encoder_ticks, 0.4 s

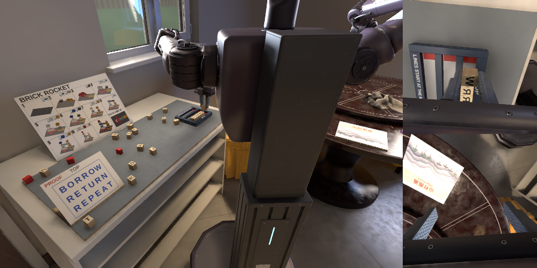R joints -4 129 -4 106 -69 35 112, 399 -467 279, 0 0 -100, 0 100 0, 110. L joints 95 19 -116 63 -70 15 -80, 596 159 79, 0 0 -100, -58 -82 0, 25. Torso joints 693. Base. Camera -506 201 582, 84 -2 -53, -3 -100 -1
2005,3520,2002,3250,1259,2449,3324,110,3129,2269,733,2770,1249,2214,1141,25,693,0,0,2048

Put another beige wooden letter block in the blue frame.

2005,3519,2002,3250,1259,2449,3324,110,3130,2275,733,2777,1249,2212,1142,0,693,0,0,2048
